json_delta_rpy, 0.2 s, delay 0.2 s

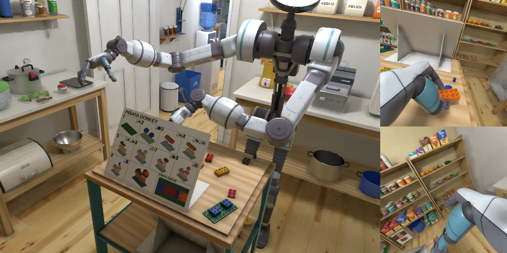R 680 -693 1201, 52 62 -59, 77 -64 0, 119, tips 21 -14 152, 30 130 154, 6 130 155. L 507 -435 937, 23 -61 -76, -94 -35 0, 12, tips 21 -35 153, 23 -81 155, 9 -54 81. Base. Camera 1573 311 1628, -78 -43 -45, -51 86 6

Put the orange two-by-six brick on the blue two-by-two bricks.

{"left": {"position": {"x": 18.4, "y": 50.7, "z": 5.2}, "rotation": {"roll": 0.2, "pitch": 0.1, "yaw": 4.8}, "grip": 0.00}}
